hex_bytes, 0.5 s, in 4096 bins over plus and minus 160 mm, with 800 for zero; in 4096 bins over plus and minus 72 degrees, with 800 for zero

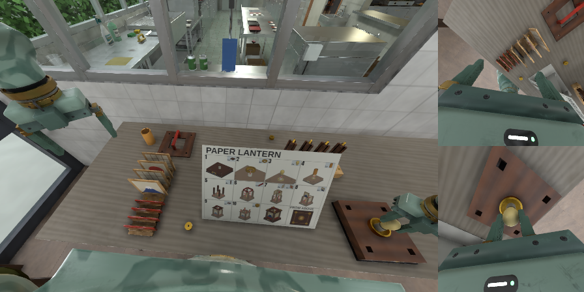R 552 513 108, 1 100 0, 69 -1 -72, 31. L -338 277 250, 0 100 0, 87 0 50, 110. Base. Camera 1414, 0 77 64, 100 0 0

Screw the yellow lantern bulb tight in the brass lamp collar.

7FC8038047FE7FEE31C4E800800800800800800000800800800
